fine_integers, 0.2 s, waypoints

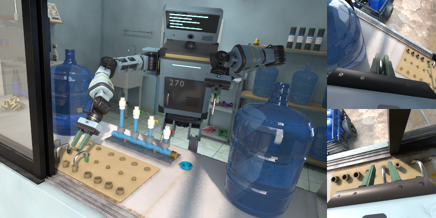R 714 -372 127, 64 -21 -74, -31 -95 0, 36. L 581 180 381, 67 0 -75, 1 -100 1, 11. Base. Camera 1543 143 608, -94 -17 -29, -21 97 10
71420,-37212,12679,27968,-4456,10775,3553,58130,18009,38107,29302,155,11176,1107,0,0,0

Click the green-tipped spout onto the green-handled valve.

72325,-37421,11143,27970,-4457,10763,3553,58137,18015,38104,29304,157,11171,0,-12,-2,0
